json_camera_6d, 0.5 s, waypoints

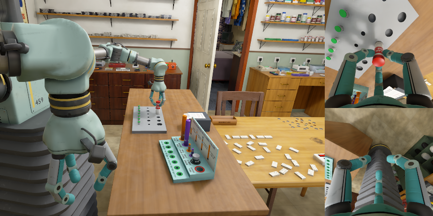R -149 141 406, -4 93 38, -99 2 -16, 43, tips 0 -29 147, 26 15 147, -25 15 146. L -26 -28 1405, -4 93 37, 29 -35 89, 21, tips 0 18 146, 16 -10 146, -16 -10 145. Base. Camera 592, 4 -93 -37
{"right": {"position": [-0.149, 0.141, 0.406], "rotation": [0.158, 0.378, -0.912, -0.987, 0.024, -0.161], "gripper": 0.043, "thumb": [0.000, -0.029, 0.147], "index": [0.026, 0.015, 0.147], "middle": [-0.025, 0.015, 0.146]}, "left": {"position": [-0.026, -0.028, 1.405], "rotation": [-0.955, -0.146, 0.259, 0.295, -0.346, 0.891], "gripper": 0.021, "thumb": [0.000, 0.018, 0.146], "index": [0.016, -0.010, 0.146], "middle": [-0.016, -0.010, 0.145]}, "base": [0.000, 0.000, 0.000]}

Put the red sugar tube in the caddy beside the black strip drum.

{"right": {"position": [-0.149, 0.141, 0.406], "rotation": [0.158, 0.381, -0.911, -0.986, 0.016, -0.164], "gripper": 0.043, "thumb": [0.000, -0.030, 0.147], "index": [0.026, 0.015, 0.147], "middle": [-0.025, 0.015, 0.146]}, "left": {"position": [-0.007, -0.086, 1.326], "rotation": [-0.954, -0.147, 0.260, 0.296, -0.345, 0.891], "gripper": 0.007, "thumb": [0.000, 0.007, 0.140], "index": [0.002, -0.001, 0.138], "middle": [-0.002, -0.001, 0.138]}, "base": [0.000, -0.001, 0.000]}
